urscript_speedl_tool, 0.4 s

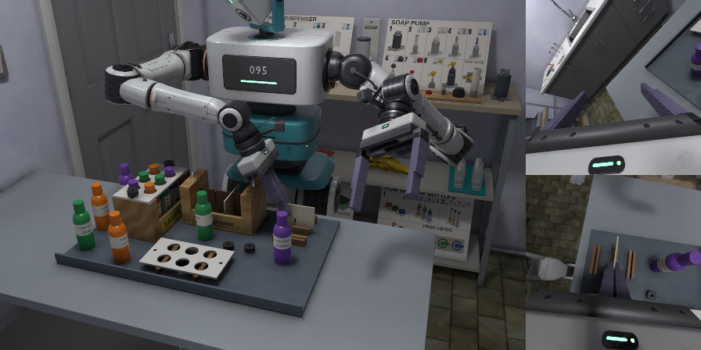R 41 636 1077, 44 88 -16, -33 0 -94, 2. L 216 487 862, -26 57 -78, -61 53 59, 128. Base. Camera 1541, -1 45 89, 100 2 0

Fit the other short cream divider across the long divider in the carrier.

speedl(in_tool([0.053, 0.003, -0.103, -0.09, 0.00, 0.16]), a=5) # right
rq_move(255) # right
speedl(in_tool([0.000, 0.000, 0.000, 0.00, 0.00, 0.00]), a=5) # left
rq_move(0) # left
set_base([0.000, 0.000, 0.000])
